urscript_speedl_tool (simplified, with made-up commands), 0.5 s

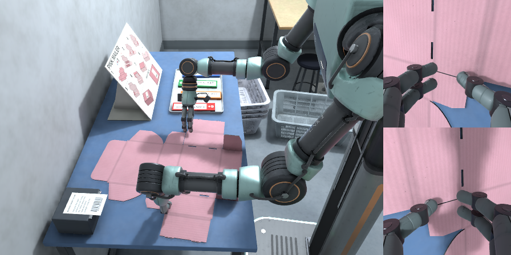R -30 827 971, -3 89 -46, -18 -46 -87, 25, tips 0 -21 146, 12 20 147, -12 21 147. L -89 826 632, 11 89 44, -14 46 -88, 25, tips 0 21 146, 12 -21 147, -12 -21 147. Base. Camera 877, -2 65 76, 100 2 0

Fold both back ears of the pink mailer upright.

right: speedl(in_tool([-0.079, -0.033, 0.003, 0.00, -0.07, -0.04]), a=5)
right: rq_move(205)
right: set_thumb([0.000, 0.000, 0.000])
right: set_index([0.000, 0.000, 0.000])
right: set_middle([0.000, 0.000, 0.000])
left: speedl(in_tool([-0.080, 0.032, 0.004, 0.00, -0.03, 0.02]), a=5)
left: rq_move(205)
left: set_thumb([0.000, 0.000, 0.000])
left: set_index([0.000, 0.000, 0.000])
left: set_middle([0.000, 0.000, 0.000])
set_base([0.000, 0.000, 0.000])
